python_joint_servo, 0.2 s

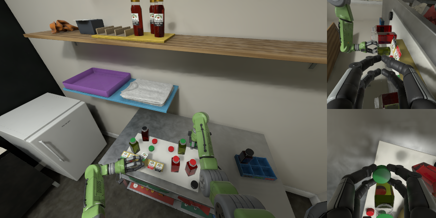R joints 3 30 3 75 51 -137 -127, 592 -226 104, 1 0 -100, -100 7 -1, 21, tips 19 -17 146, 18 19 146, -18 20 146, -18 -20 146. L joints 27 -12 41 45 122 -123 -67, 468 121 118, 26 -96 -13, 0 14 -99, 0, tips 19 6 146, 18 -7 146, -18 -7 147, -18 7 147. Torso joints 777. Base. Camera 118 -3 833, 76 -2 -65, -3 -100 0
right.servo_j([0.055, 0.530, 0.044, 1.311, 0.898, -2.385, -2.224])
right.gripper.move(0.021)
right.move_thumb(0.019, -0.017, 0.146)
right.move_index(0.018, 0.019, 0.146)
right.move_middle(-0.018, 0.020, 0.146)
right.move_ring(-0.018, -0.020, 0.146)
left.servo_j([0.469, -0.217, 0.724, 0.790, 2.129, -2.147, -1.171])
left.gripper.move(0.000)
left.move_thumb(0.019, 0.006, 0.146)
left.move_index(0.018, -0.007, 0.146)
left.move_middle(-0.018, -0.007, 0.147)
left.move_ring(-0.018, 0.007, 0.147)
torso.move(0.777)
base.move(0.000, 0.000, 0.000)

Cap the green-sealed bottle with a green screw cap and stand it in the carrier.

right.servo_j([0.024, 0.514, 0.163, 1.324, 1.108, -2.654, -2.087])
right.gripper.move(0.006)
right.move_thumb(0.019, -0.002, 0.140)
right.move_index(0.018, -0.004, 0.136)
right.move_middle(-0.018, -0.004, 0.136)
right.move_ring(-0.018, 0.003, 0.136)
left.servo_j([0.439, -0.159, 0.795, 0.819, 2.174, -2.277, -1.141])
left.move_thumb(0.019, 0.004, 0.145)
left.move_index(0.018, -0.003, 0.145)
left.move_middle(-0.018, -0.002, 0.145)
left.move_ring(-0.018, 0.002, 0.145)
